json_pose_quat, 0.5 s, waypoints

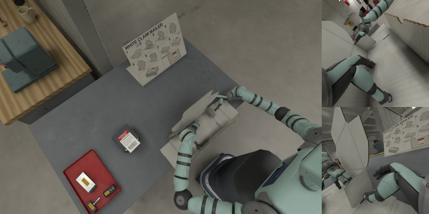R 556 -95 842, -22 92 -31, 96 27 13, 49, tips 13 8 104, 17 70 105, 4 70 105. L 524 92 813, 1 -3 -100, -28 96 -3, 81, tips 13 9 102, 18 -89 104, 4 -90 105. Base. Camera 462 416 1887, 27 -24 -93, -65 -76 0
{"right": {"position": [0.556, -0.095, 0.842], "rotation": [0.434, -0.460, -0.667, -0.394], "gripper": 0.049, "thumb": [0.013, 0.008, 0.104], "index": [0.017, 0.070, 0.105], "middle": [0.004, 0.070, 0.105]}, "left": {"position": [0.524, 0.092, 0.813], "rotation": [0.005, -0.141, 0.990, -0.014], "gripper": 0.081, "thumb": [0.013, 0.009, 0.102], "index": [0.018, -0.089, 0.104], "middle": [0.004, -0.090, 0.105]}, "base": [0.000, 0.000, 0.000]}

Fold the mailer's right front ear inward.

{"right": {"position": [0.498, -0.128, 0.859], "rotation": [0.460, -0.452, -0.645, -0.411], "index": [0.018, 0.070, 0.105]}, "left": {"position": [0.522, 0.093, 0.799], "rotation": [-0.001, -0.141, 0.990, -0.005], "gripper": 0.071, "thumb": [0.017, 0.007, 0.102], "middle": [0.005, -0.083, 0.107]}}
